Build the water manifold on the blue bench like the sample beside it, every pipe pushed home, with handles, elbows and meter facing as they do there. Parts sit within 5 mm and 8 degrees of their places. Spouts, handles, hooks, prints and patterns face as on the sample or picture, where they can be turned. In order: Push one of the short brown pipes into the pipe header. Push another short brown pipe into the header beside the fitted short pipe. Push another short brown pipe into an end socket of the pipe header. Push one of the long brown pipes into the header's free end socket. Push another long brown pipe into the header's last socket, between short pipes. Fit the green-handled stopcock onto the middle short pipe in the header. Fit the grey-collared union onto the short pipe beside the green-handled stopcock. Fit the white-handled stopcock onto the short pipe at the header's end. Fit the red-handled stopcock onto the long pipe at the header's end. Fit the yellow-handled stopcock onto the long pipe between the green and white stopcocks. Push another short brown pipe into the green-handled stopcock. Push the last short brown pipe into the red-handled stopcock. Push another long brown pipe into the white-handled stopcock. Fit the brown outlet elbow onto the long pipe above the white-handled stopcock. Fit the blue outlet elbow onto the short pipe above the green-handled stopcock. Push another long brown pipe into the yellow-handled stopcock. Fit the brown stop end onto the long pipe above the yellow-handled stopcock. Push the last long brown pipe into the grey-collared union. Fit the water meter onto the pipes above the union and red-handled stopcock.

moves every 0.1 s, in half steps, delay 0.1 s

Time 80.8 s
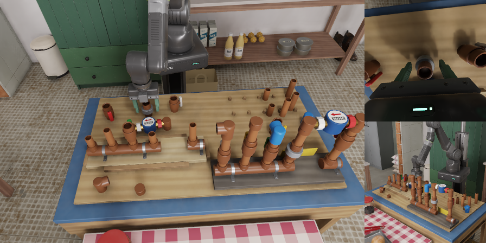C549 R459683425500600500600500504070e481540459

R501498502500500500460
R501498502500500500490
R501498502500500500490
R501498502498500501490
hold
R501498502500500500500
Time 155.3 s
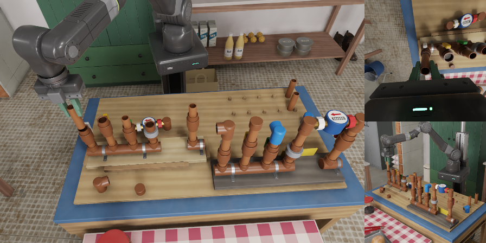C549 R416633374500600500600500505023e462552452

R501498502
hold
R502502501
R503506503
R503510503
R501512504
R501514502
R501518502
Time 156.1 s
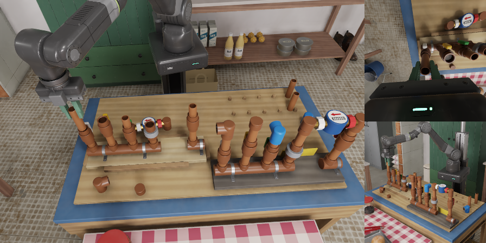C549 R416635374500600501600500505023e462552451

R501530502
R501538504
R501544504
R501550502
R501544502
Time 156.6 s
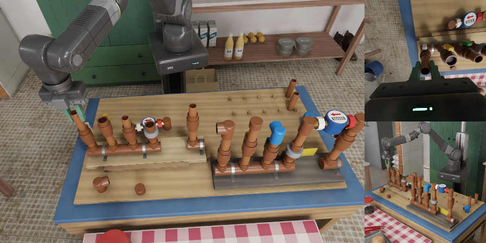C549 R416639375500600500600500505023e462553450

R501548502
hold
hold
R500546500
R500544500
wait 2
R500524500502500499510
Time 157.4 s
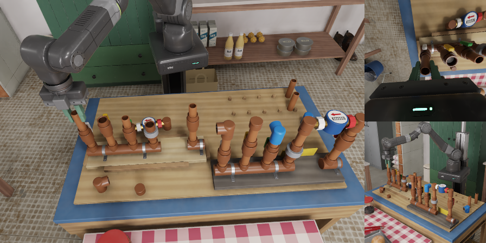C549 R416639375500600499600500505023e462554450

R500508500502500499514
R501504502
hold
hold
R503492503
